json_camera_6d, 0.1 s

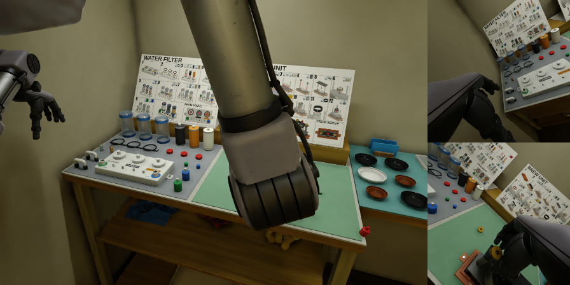R 129 45 801, 0 89 46, 16 -46 88, 29, tips 15 25 124, 23 70 126, 5 67 124, -12 43 56, -28 40 52. L -482 -47 794, -1 88 47, -3 47 -88, 96, tips 15 12 123, 26 -105 124, 5 -106 125, -16 -106 122, -40 -102 103. Base. Camera 569, 1 -88 -47
{"right": {"position": [0.129, 0.045, 0.801], "rotation": [-0.988, -0.068, 0.141, 0.157, -0.456, 0.876], "gripper": 0.029, "thumb": [0.015, 0.025, 0.124], "index": [0.023, 0.070, 0.126], "middle": [0.005, 0.067, 0.124], "ring": [-0.012, 0.043, 0.056], "little": [-0.028, 0.040, 0.052]}, "left": {"position": [-0.482, -0.047, 0.794], "rotation": [1.000, 0.019, -0.023, -0.029, 0.466, -0.884], "gripper": 0.096, "thumb": [0.015, 0.012, 0.123], "index": [0.026, -0.105, 0.124], "middle": [0.005, -0.106, 0.125], "ring": [-0.016, -0.106, 0.122], "little": [-0.040, -0.102, 0.103]}, "base": [0.000, 0.000, 0.000]}

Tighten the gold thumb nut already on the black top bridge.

{"right": {"position": [0.130, 0.045, 0.801], "rotation": [-0.954, 0.135, -0.268, -0.300, -0.443, 0.845], "gripper": 0.030, "thumb": [0.015, 0.024, 0.124], "index": [0.022, 0.070, 0.126], "middle": [0.005, 0.069, 0.125], "ring": [-0.012, 0.042, 0.061], "little": [-0.028, 0.039, 0.055]}, "left": {"position": [-0.482, -0.047, 0.794], "rotation": [1.000, 0.020, -0.022, -0.029, 0.467, -0.884], "gripper": 0.096, "thumb": [0.015, 0.012, 0.123], "index": [0.026, -0.105, 0.124], "middle": [0.005, -0.106, 0.125], "ring": [-0.016, -0.106, 0.122], "little": [-0.040, -0.102, 0.103]}, "base": [0.000, 0.000, 0.000]}
